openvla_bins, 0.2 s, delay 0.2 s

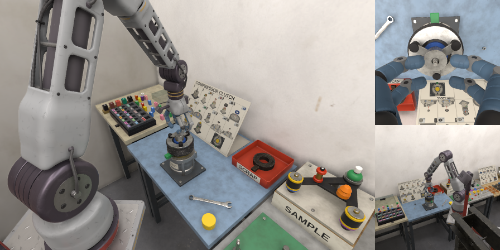R -36 17 839, 5 82 57, -61 -42 67, 34, tips 18 -25 131, 18 25 131, -18 25 131, -18 -25 131. Base. Camera 709, -6 -82 -56

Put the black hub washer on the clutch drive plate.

125 111 158 128 128 128 48 128 128 128 128 128 129 128 128 129 128 128 129 128 128 128
